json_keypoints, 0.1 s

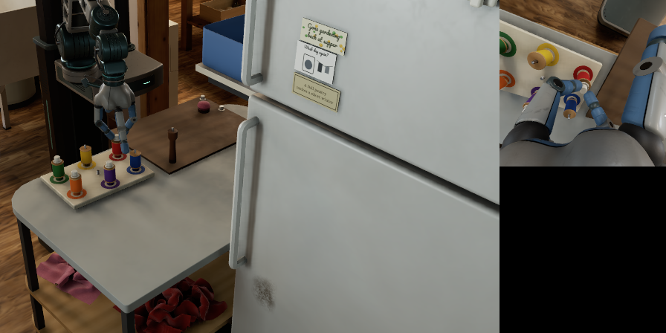R 493 -249 97, 0 0 -100, 40 92 0, 11, tips 0 -15 159, 124 0 138, 0 16 159, -124 0 138. Camera 1808 -1103 988, -57 62 -54, 70 71 7
{"arm": {"points": [493.0, -248.8, 216.6, 487.0, -263.5, 96.6, 499.5, -234.6, 96.6], "thumb": [0.0, -14.5, 158.7], "index": [123.7, 0.0, 138.5], "middle": [0.0, 15.9, 158.8], "ring": [-123.9, 0.0, 138.2]}}

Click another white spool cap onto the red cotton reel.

{"arm": {"points": [493.1, -248.9, 214.5, 489.3, -258.3, 94.5, 497.2, -240.0, 94.5], "thumb": [0.0, -7.5, 153.7], "index": [123.3, 0.0, 138.7], "middle": [0.0, 4.9, 151.8], "ring": [-123.6, 0.0, 138.4]}}
